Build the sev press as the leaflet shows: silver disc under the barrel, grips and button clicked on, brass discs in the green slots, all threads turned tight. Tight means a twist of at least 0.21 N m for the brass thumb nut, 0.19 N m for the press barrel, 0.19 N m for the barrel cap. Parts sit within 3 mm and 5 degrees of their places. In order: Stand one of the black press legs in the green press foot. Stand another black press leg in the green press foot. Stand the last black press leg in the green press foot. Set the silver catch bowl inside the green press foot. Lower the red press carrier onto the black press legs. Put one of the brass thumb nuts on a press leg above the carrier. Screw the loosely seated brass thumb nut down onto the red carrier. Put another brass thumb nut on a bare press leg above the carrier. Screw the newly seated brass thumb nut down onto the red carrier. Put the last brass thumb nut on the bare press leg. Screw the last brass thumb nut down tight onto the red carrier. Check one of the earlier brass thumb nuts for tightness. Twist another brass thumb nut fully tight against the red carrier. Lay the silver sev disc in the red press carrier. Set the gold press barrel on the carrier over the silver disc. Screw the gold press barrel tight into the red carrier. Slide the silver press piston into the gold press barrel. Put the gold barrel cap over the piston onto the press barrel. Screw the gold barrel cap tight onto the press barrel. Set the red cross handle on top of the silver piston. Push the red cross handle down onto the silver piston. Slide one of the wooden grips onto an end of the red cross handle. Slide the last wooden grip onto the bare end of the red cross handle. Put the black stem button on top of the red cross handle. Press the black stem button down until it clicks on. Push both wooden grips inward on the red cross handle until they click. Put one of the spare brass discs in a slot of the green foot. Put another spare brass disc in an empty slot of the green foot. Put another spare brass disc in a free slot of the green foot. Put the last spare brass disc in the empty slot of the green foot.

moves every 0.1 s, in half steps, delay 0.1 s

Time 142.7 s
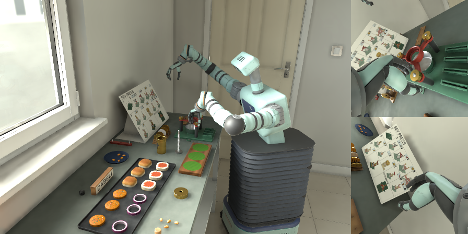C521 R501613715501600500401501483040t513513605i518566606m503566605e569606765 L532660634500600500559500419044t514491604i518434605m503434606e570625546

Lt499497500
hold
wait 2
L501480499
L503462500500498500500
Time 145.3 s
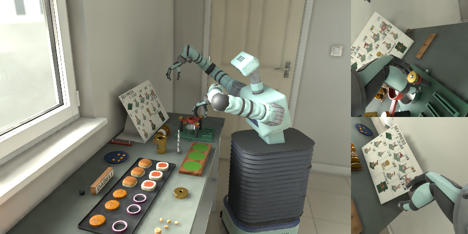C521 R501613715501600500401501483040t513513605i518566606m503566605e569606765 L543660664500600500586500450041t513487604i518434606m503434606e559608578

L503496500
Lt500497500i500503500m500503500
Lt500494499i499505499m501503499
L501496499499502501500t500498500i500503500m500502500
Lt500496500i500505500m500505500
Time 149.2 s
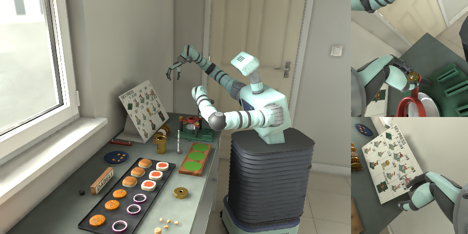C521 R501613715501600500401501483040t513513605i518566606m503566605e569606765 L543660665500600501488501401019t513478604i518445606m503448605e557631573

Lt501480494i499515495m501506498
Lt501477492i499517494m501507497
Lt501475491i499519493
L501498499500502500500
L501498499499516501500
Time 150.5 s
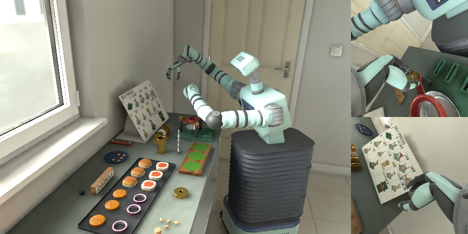C521 R501613715501600500401501483040t513513605i518566606m503566605e569606765 L543660665500600501444501417019t517478604i516444605m504449605e555634583

Lt495475491
Lt496481494i501515495m500504499
Lt498493499i501505499m500501500
Lt500501500i500499500m500499500
Lt500501500
Lt500501500i499498500m500498500
Lt500502500i500498500m500497500
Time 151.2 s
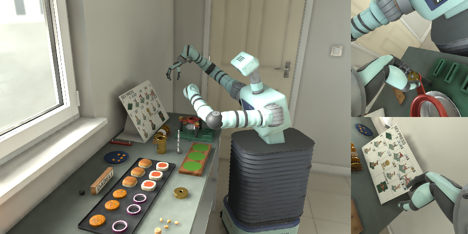C521 R501613715501600500401501483040t513513605i518566606m503566605e569606765 L543660665500600501443501418023t517480605i516442606m503448605e555634583

Lt499505500i500495500m500492500
Lt497509500i501492500m501486500
Lt497506500i501494500m500489500
Lt497503500i502497500m500495500
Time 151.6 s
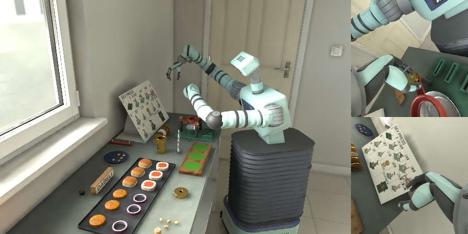C521 R501613715501600500401501483040t513513605i518566606m503566605e569606765 L543660665500600501443501418039t515487605i516435606m504435605e555634583

hold
hold
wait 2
L504498498500484500500
L504498498500470500500
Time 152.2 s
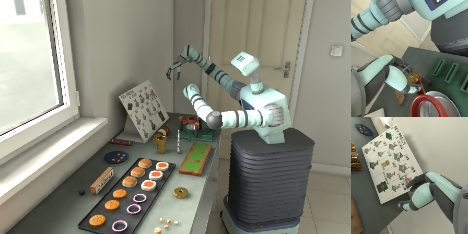C521 R501613715501600500401501483040t513513605i518566606m503566605e569606765 L543660665500600501447501415041t513488605i518435606m503435605e555634582

L503498497500464500500t500499500
L503498497500464500500
L503498497500464500500
L503496497500464500500
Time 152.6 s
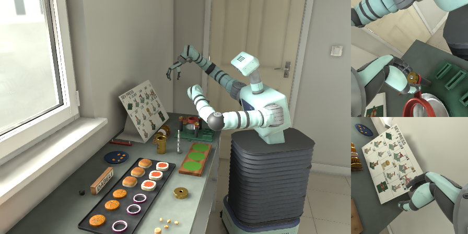C521 R501613715501600500401501483040t513513605i518566606m503566605e569606765 L543660665500600500472500404040t513487605i518435606m503435605e556633576

L503496500501466499500
L503496500500466500500
L503498497500464500500
L503496497501464501500
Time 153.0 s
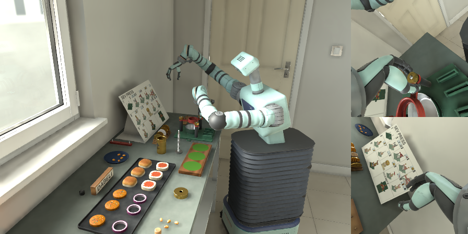C521 R501613715501600500401501483040t513513605i518566606m503566605e569606765 L543660665500600500495500400040t513487605i518435606m503435605e556631573

L503498497501466501500
L503496497500466500500
L503496497500464500500
L503496500500464500500
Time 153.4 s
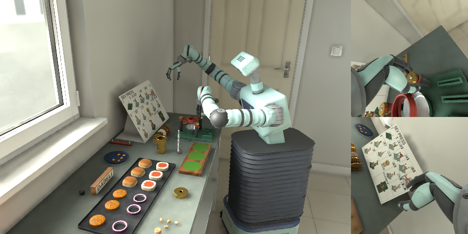C521 R501613715501600500401501483040t513513605i518566606m503566605e569606765 L543660665500600501526501403040t513487605i518435606m503435605e558625570

L503498500500464500500
L501498499500464500500
L503496497500466500500
L503496497500464500500
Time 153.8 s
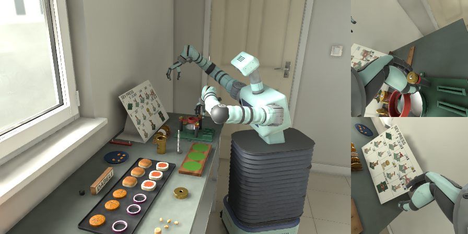C521 R501613715501600500401501483040t513513605i518566606m503566605e569606765 L543660665500600500551501414040t513487605i518435606m503435605e558619570

L504496498500464500500
L503496500500464500500
L503496500500464500500
L503498497500464500500
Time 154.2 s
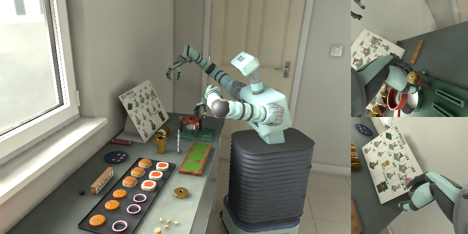C521 R501613715501600500401501483040t513513605i518566606m503566605e569606765 L543660665500600500573500431040t513487605i518435606m503435605e559613574

L503498497499466501500
L504496498500468500500
L503496500500480500500
hold
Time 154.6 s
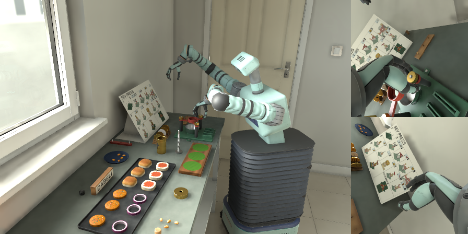C521 R501613715501600500401501483040t513513605i518566606m503566605e569606765 L543660665500600500586500449040t513487605i518435606m503435605e559607578

hold
hold
L503496497500498500500t500497500i500503500m500501500
L503498497t501489498i500508498m500504499
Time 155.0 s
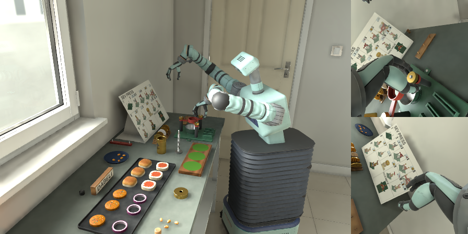C521 R501613715501600500401501483040t513513605i518566606m503566605e569606765 L543660665500600500586500449039t513486605i518435606m503435605e559607578

Lt500495500i500506500m500505500
Lt500496500i500505500m500505500
Lt499498501i500503501m500504501
Li500505500m500505500
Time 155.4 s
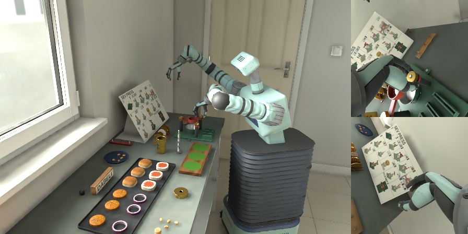C521 R501613715501600500401501483040t513513605i518566606m503566605e569606765 L543660664500600500586500449026t513480604i518442606m503440605e559607578

Lt500496500i500502500m500505500
Lt500501500m500506500
Lm500505500
Lt500497499i500504499m500501499
